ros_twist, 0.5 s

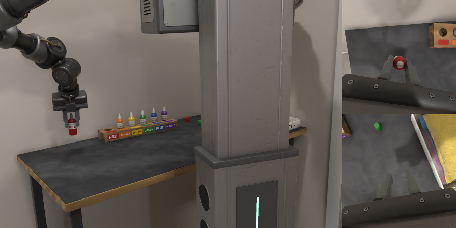R 454 -221 128, 21 1 -98, 7 -100 0, 30. L 452 376 112, 41 0 -91, 0 -100 0, 27. Base. Camera -845 392 425, 93 -27 -23, -29 -96 -4

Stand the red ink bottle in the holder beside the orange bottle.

right_twist: {linear: {x: 0.000, y: 0.000, z: 0.000}, angular: {x: 0.00, y: 0.00, z: 0.00}}
right_gripper: {position: 0.030}
left_twist: {linear: {x: 0.086, y: -0.094, z: -0.001}, angular: {x: -0.01, y: 0.00, z: 0.07}}
left_gripper: {position: 0.023}
cmd_vel: {linear: {x: 0.000, y: 0.000}, angular: {z: 0.000}}
